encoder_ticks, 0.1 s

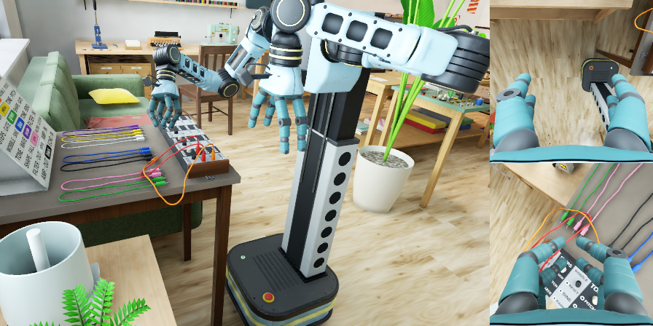R joints 20 20 -18 107 50 -94 88, 486 -102 150, 19 50 -84, 59 -75 -31, 13, tips 19 -15 131, 19 14 131, -19 15 131, -19 -14 131. L joints 90 88 -78 123 -83 101 -55, 368 362 291, 0 0 -100, 0 -100 0, 112, tips 19 66 131, 19 -66 131, -19 -66 131, -19 66 131. Torso joints 759. Base. Camera 699 867 525, -42 -79 -46, -90 43 8
2279,2277,1842,3271,2614,982,3050,13,19,-15,131,19,14,131,-19,15,131,-19,-14,131,3074,3054,1166,3445,1102,3192,1422,112,19,66,131,19,-66,131,-19,-66,131,-19,66,131,759,0,0,2048

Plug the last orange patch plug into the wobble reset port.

2429,2255,1709,3124,2526,886,3041,14,19,-16,131,19,15,131,-19,15,131,-19,-15,131,3074,3055,1166,3445,1103,3192,1422,112,19,66,131,19,-66,131,-19,-66,131,-19,66,131,759,0,0,2048
